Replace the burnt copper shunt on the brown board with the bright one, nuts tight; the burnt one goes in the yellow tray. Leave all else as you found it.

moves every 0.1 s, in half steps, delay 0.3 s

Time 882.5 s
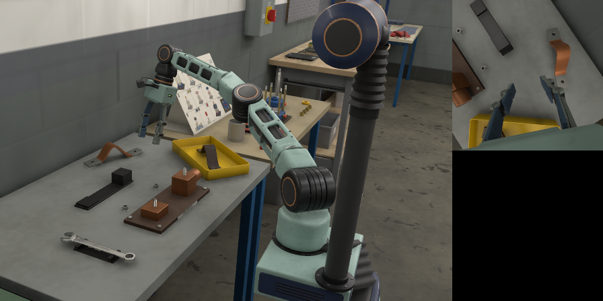C522 R446652648478596483428496570065e523606602

hold
hold
B501500500
B509500500
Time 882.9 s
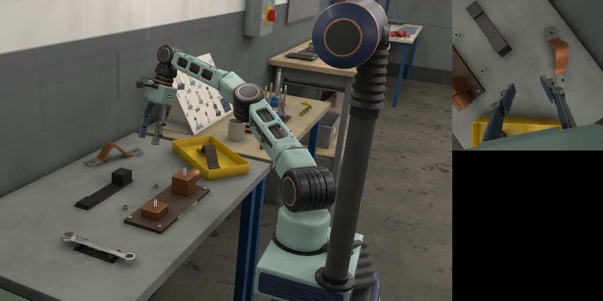C522 R445653648478596483431497572065e524606602

B524500500
B539500500
B550500500
B553500500
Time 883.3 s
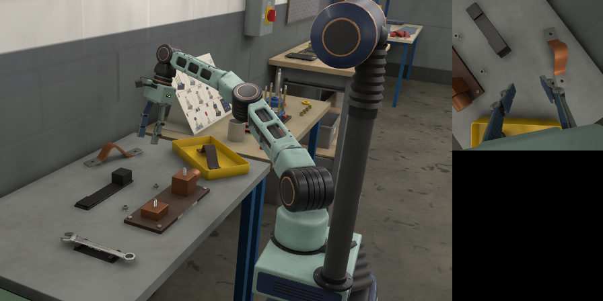C522 R443652649478596484431496572065e523606603

B549500500
B539500500
B525500500
hold
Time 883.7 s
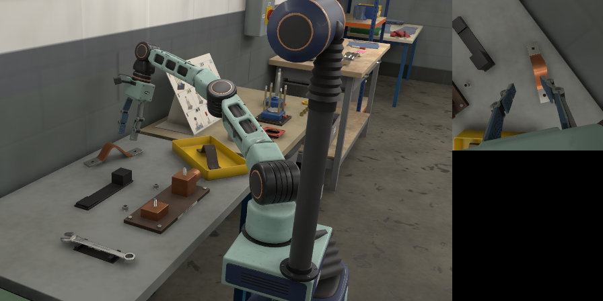C522 R421653657478596483431497572065e499606611

hold
hold
hold
hold
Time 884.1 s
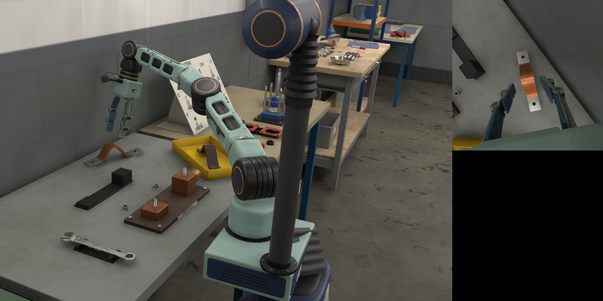C522 R415653659478596483431497572065e493606614

hold
R495516498499502498497
R490532496499502496500
R485544495500502496500
R485546495500502496500
